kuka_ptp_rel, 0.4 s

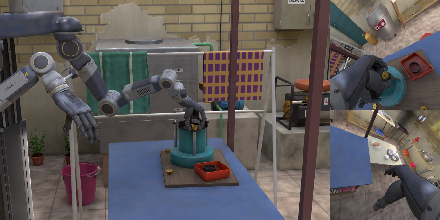R joints 54 57 -66 120 40 -98 40, 462 -204 332, 0 0 -100, 100 0 0, 96, tips 15 -12 123, 21 106 124, 4 106 125, -13 107 122, -28 104 102. L joints 45 36 -37 82 -2 -83 40, 549 425 199, 0 -1 -100, -67 -74 1, 32, tips 16 -23 125, 24 -70 125, 6 -70 125, -10 -40 66, -22 -39 59. Torso joints 714. Base. Camera 1268 -1162 735, -46 85 -26, 88 48 -1

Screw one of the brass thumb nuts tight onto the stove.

R: PTP_REL {A1 0.09, A2 -0.06, A3 -0.05, A4 0.20, A5 -0.05, A6 -0.06, A7 0.05}
L: PTP_REL {A1 -16.50, A2 10.81, A3 8.16, A4 -20.42, A5 -13.12, A6 -20.76, A7 43.76}
L: GRIP(31.3)
L: SET_thumb({thumb_x -1.1, thumb_y -0.5, thumb_z 0.0})
